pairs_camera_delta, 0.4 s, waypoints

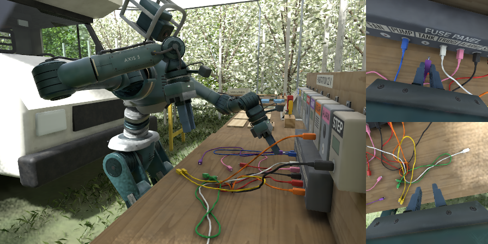R 16 12 683, 22 97 11, -35 18 -92, 28. L 347 105 927, 49 87 -4, -39 17 -90, 14. Base. Camera 368, -2 -98 -18

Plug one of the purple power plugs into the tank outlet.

L: position x=+19 y=+25 z=-1 rotation rx=-0.3 ry=-2.6 rz=-0.5 grip=-14 | base forward=+0 left=+0 turn_left=+0.0
